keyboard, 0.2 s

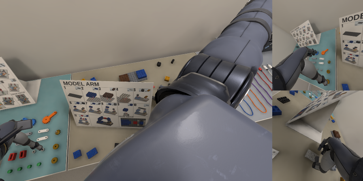R 152 656 276, 0 100 1, -98 0 19, 12, tips 17 28 106, 18 66 107, 6 43 74, -10 40 67, -22 39 60. L -379 437 50, 0 100 0, 72 0 -69, 96, tips 15 12 123, 21 -106 124, 4 -106 125, -13 -107 122, -28 -104 102. Base. Head -46 62. Camera 686, 0 88 47, 100 0 0

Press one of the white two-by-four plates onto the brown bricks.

R> d3 f11
